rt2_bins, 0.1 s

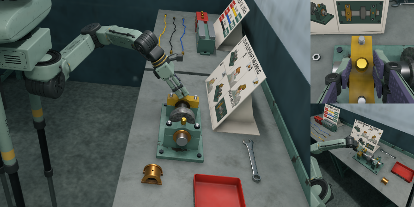R 741 105 998, 64 0 -77, 0 -100 1, 33. Base. Camera 683 -1016 1651, -3 84 -55, 99 8 6

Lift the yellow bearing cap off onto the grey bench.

0 128 128 128 128 128 128 255 128 128 128
